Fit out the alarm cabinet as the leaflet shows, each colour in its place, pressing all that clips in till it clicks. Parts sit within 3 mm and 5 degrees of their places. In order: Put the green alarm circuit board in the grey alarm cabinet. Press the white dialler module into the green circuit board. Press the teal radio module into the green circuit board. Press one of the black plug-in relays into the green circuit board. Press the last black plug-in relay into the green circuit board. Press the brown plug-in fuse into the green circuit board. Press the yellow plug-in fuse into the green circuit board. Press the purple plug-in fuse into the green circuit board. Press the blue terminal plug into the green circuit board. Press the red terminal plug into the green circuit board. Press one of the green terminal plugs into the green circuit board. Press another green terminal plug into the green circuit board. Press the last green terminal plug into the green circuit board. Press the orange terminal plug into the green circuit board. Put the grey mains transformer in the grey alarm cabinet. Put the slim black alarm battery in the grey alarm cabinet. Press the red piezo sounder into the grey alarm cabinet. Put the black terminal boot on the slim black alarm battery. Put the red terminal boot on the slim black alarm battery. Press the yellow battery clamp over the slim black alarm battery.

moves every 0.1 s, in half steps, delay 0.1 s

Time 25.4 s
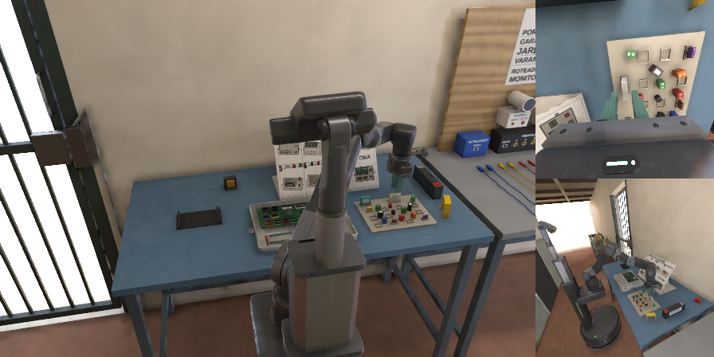C532 R618724580500600500516500401024e560628519

R497520495
R498528498
R498532500
R498526498
R498516498
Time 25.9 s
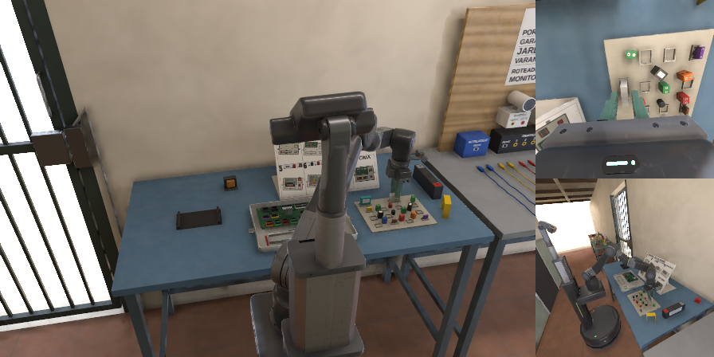C532 R618731580500600500516500401024e561630521

R498506498
hold
hold
R498498498500500500476
hold
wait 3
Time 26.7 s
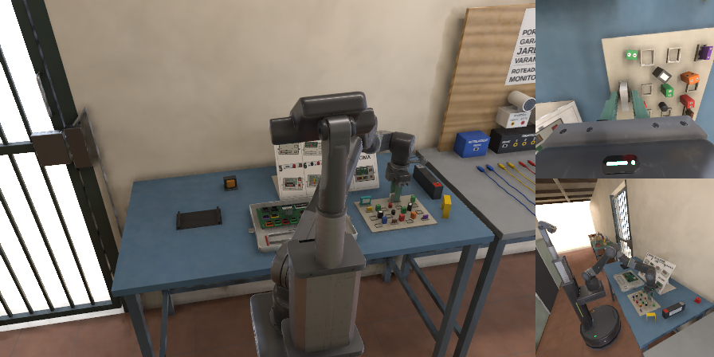C532 R618733580500600500516500401024e561631521

hold
R498496498
R498490498
R496480499
R478458498
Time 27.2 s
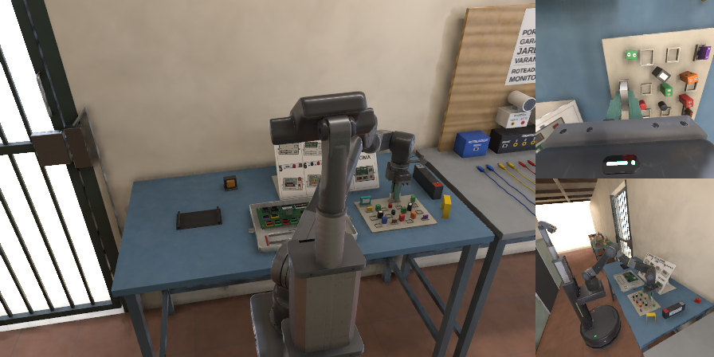C532 R618732580500600500516500401011e561630521

R454440495
R418446491
R388464489
R373480490
R371490490
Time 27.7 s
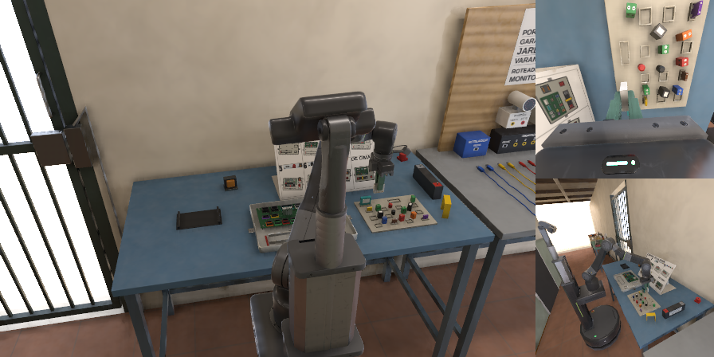C532 R598720579500600500516500401011e550618515

R370496488
R370498488
R369498490
R371498490
R374500488
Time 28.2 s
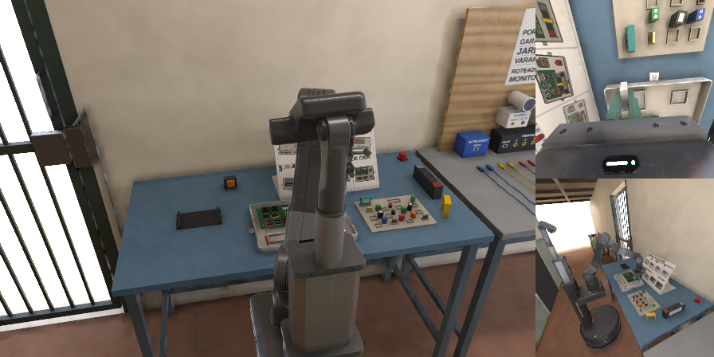C532 R561720576500600500516500401011e531608509

R376500489
R386502491
R400508492
R428516493
R454520495
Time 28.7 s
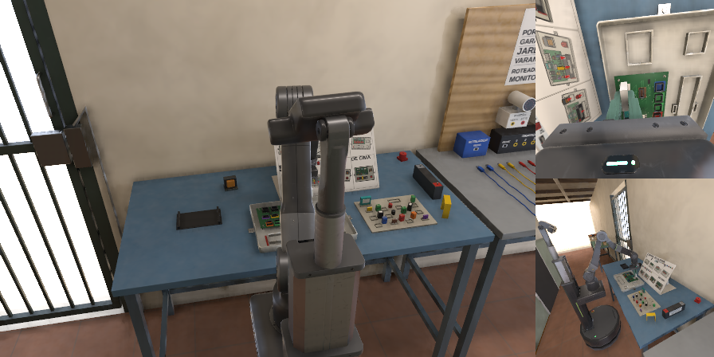C532 R530722574500600500516500401011e516604504

R478518496
R494510499
R500504498
hold
hold
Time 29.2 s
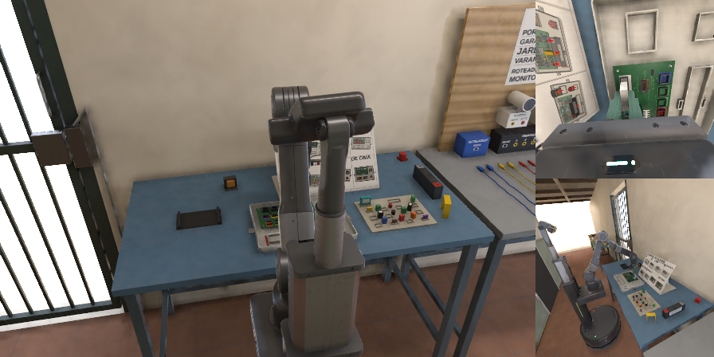C532 R526725574500600500516500401011e513605506

hold
hold
hold
R502500498
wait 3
R500506498
R500512498502500502500
R500516498
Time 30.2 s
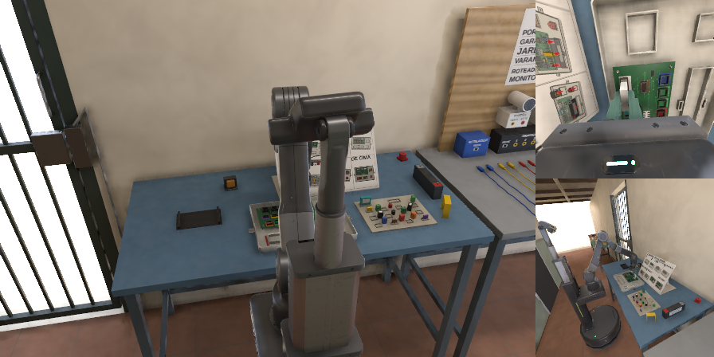C532 R527726574500600500516500401011e513605506

R500516498500500502500
R500516498
R500514498
R500516498
R500518498
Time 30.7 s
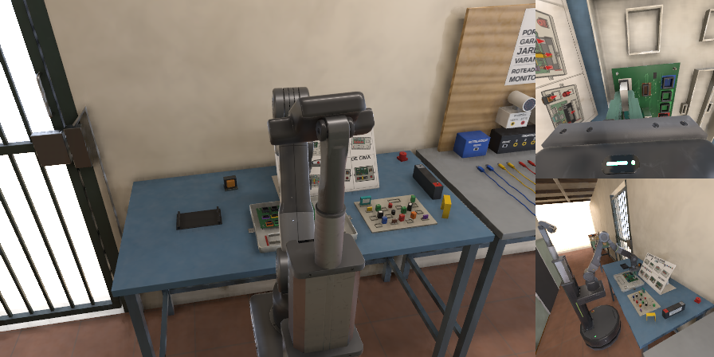C532 R527730574498600500516500401011e514607509

hold
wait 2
R500508498
R500504498
R500500498
R500496498
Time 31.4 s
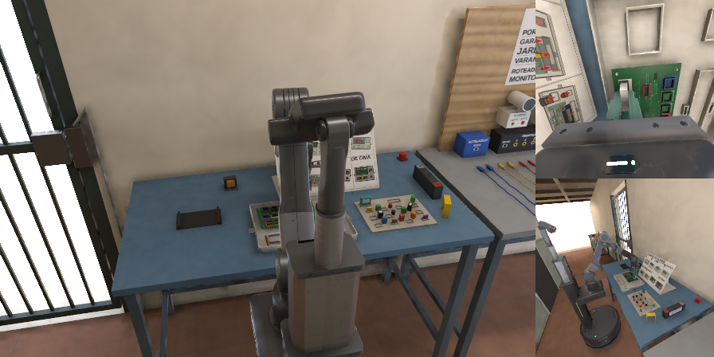C532 R527731574498600500516500401011e513607509

hold
hold
hold
R500496498500500500514
R500496498500500500512
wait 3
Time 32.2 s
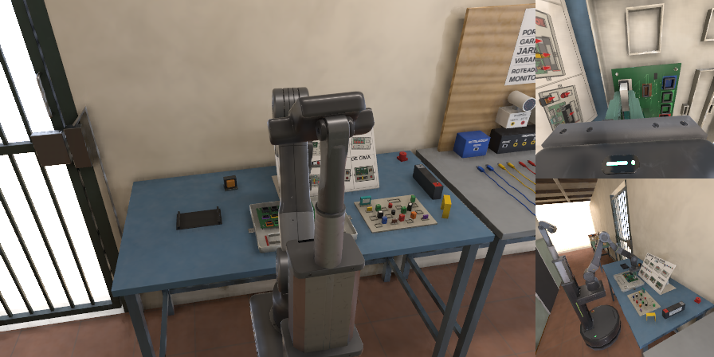C532 R527731574499600500516500401022e513607509

hold
R498496498
R498488498
R500476498
R502462498
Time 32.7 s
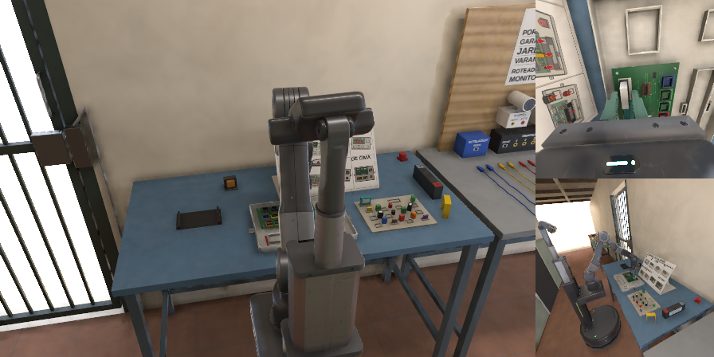C532 R527729574498600500516500401023e514606508

R521460498
R551468500
R583478503
R608488502
R620494500500500498500
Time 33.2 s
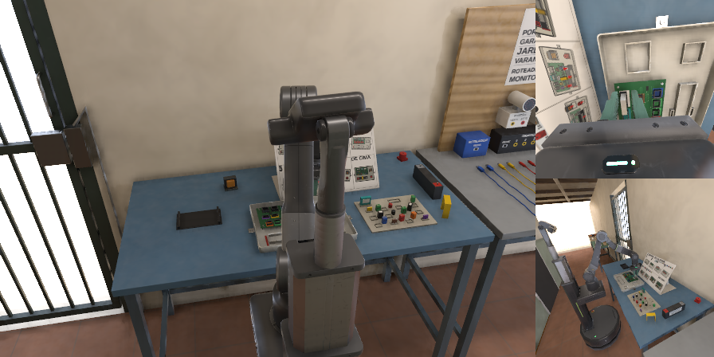C532 R541720574498600500516500401023e518604505

R622496501
R622498501
R618500502500500498500
R608502502
R594504499
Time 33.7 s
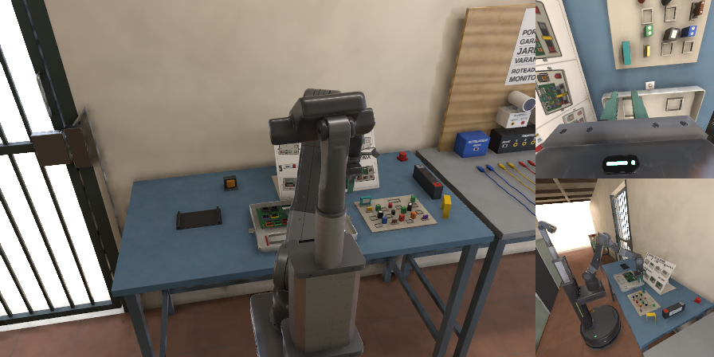C532 R574720575499600500516500401023e534609509

R572510498
R545514499
R521514498
R506512499
hold
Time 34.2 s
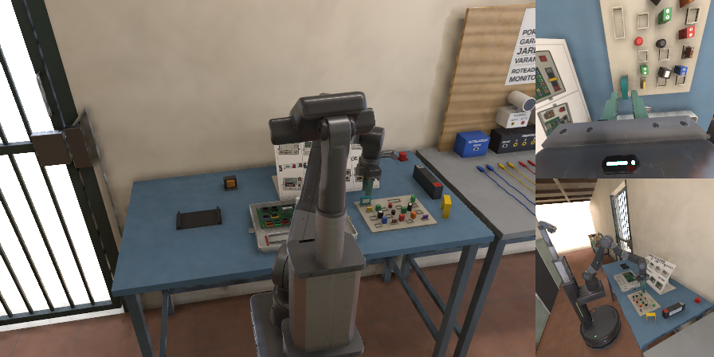C532 R589724575499600500516500401023e544614512

R498502498
R498500498502500498500
hold
hold
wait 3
R496496497
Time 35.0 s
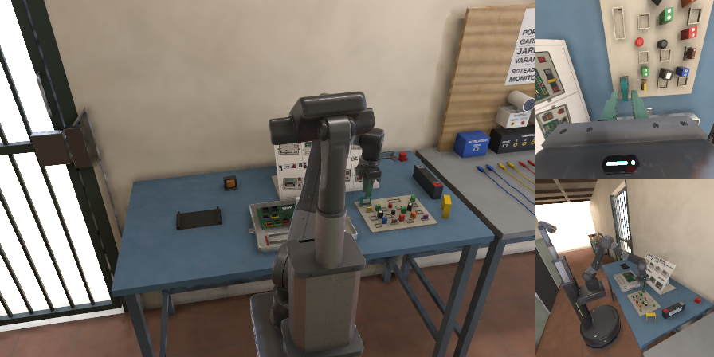C532 R589725575500600501516501401023e544614513

hold
hold
hold
R498508500498500500500
R496520499
R498530500
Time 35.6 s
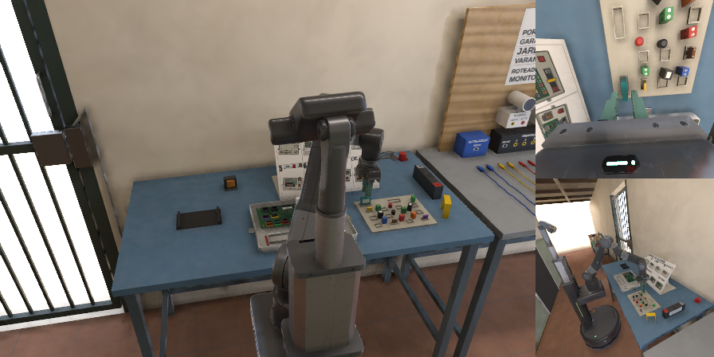C532 R589725575500600500516500401023e544615513

R498532498
R499526496
R498516498
R498506498
hold
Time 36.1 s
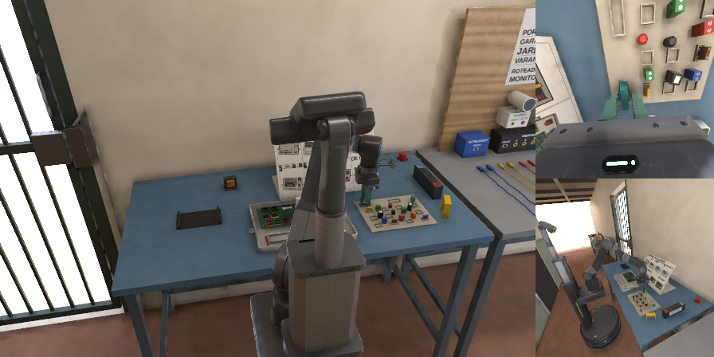C532 R589733575500600500516500401023e545618516

R498498498
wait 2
R498498500500500500477
hold
R498498498
hold
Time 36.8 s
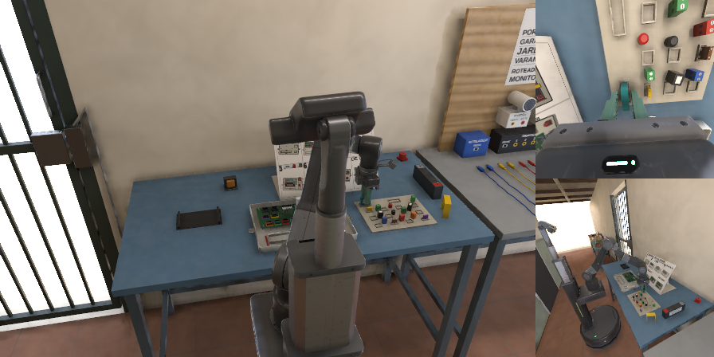C532 R589733576500600500516500401023e545618517

hold
hold
R498496498
R498490498
R494472499
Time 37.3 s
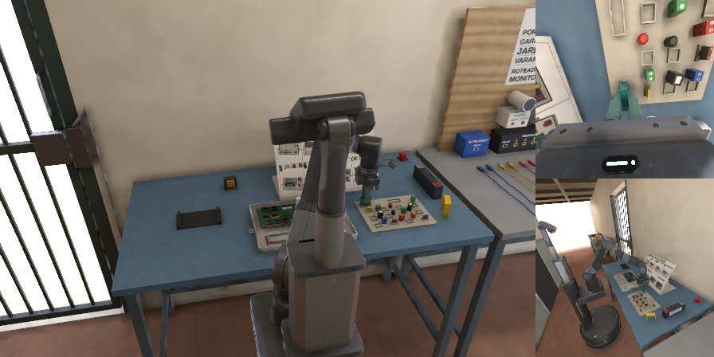C532 R589733575500600500516500401011e545618516

R488446498
R466430497
R434430495
R407444493
R391466492
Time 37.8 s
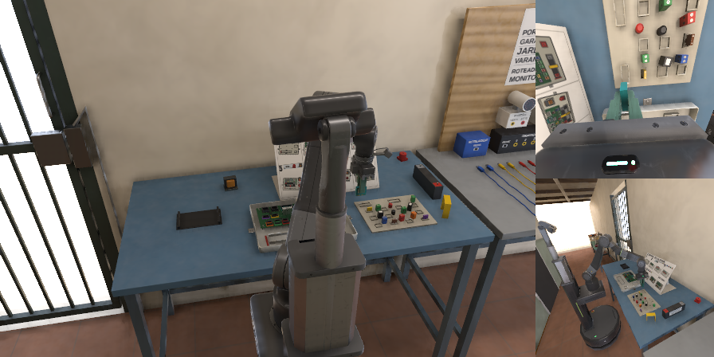C532 R581719575500600500516500401011e538610510

R383484492
R381492492
R382496490
R381498492
R383502492
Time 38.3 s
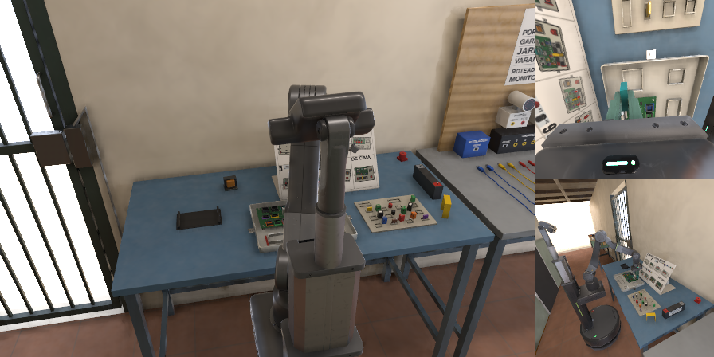C532 R549715573501600500516500401011e523603502

R387504491
R393512492
R404522492
R427532495
R458540495
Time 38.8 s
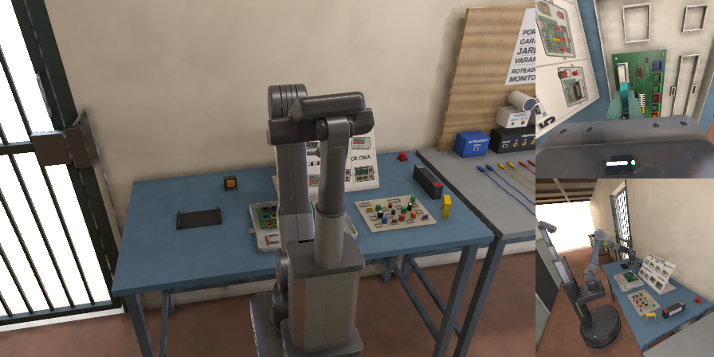C532 R519718572501600500516500401011e510602500

R482538496
R494522499
R498508498
hold
hold
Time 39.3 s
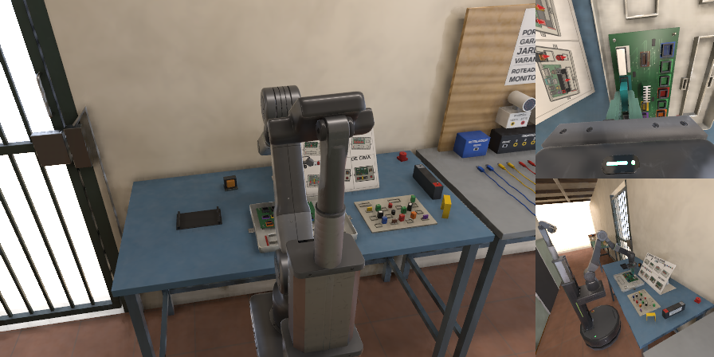C532 R512726571500600500516500401011e507604504

hold
hold
hold
R502500498
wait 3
R500504498
R502512498502500502500
